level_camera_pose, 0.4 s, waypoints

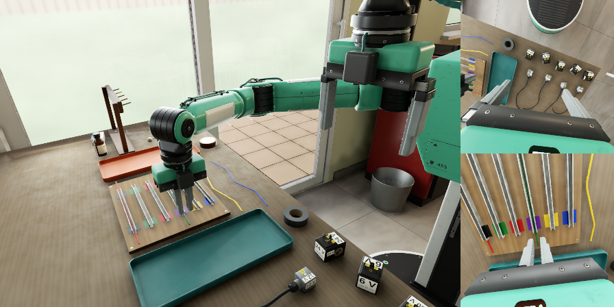R -130 429 558, 0 100 -1, 87 0 49, 13. L 180 173 379, 0 100 0, 62 0 -78, 110. Camera 476, -2 46 89, 100 5 0
R467607389500600499587500549013 L545543345500600500562500422110

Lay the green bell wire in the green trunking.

R467615389500600499587500549014
